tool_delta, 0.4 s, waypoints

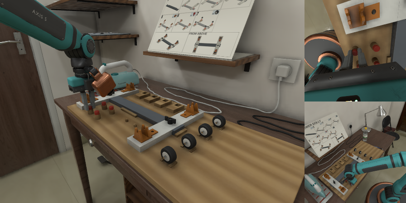R -250 273 631, 0 100 0, 74 0 67, 16. Camera 1084, -1 38 93, 100 2 0

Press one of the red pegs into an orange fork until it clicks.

R501501473500500500484
